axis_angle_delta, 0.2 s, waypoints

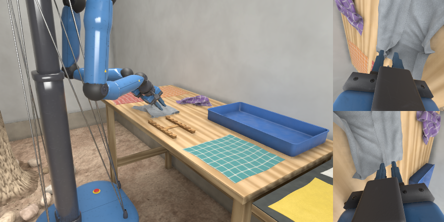R 434 -81 53, 64 6 -77, 77 5 64, 18. L 435 80 54, 64 6 -77, -76 -4 -64, 26. Base. Camera -263 -1201 478, 52 79 -32, 84 -54 1

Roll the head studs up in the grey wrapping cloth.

right position: -0.3 0.0 0.8; rotation: -0.03 1.00 0.00 5.7; gripper: 2.5
left position: -0.2 0.0 1.0; rotation: -0.02 1.00 0.05 5.7; gripper: 2.8
base: 0.0 0.0 0.0
